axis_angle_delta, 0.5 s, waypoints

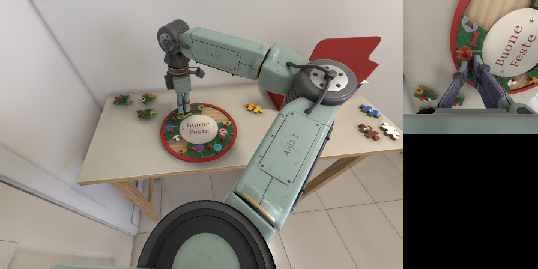R 700 106 45, 0 0 -100, -91 -42 0, 11. Camera 231 5 471, 62 4 -78, 6 -100 0

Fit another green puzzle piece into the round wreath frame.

position: 0.0 0.0 -1.0; rotation: 0.12 -0.05 0.99 0.1; gripper: 0.9
